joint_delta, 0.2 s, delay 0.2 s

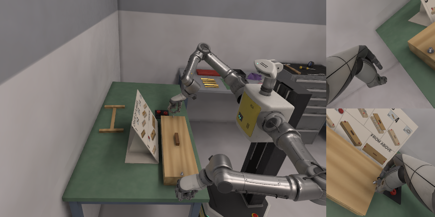R joints 112 73 -111 125 -118 55 -93, 543 -207 103, 4 0 -100, 100 0 4, 0, tips 18 43 122, 18 67 124, 7 48 73, -11 45 64. L joints 39 93 -39 94 -90 51 -170, 598 478 103, 0 0 -100, -100 8 0, 14, tips 15 -29 134, 16 -72 135, 7 -47 80, -11 -43 71. Torso joints 612. Base. Camera 799 1021 866, -12 -85 -51, -99 10 7

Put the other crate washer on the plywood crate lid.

R498490487495493491509500t500504499i500496499m500500500r500500500 Lt500501499i500500500m500500500r500500500 B500500500
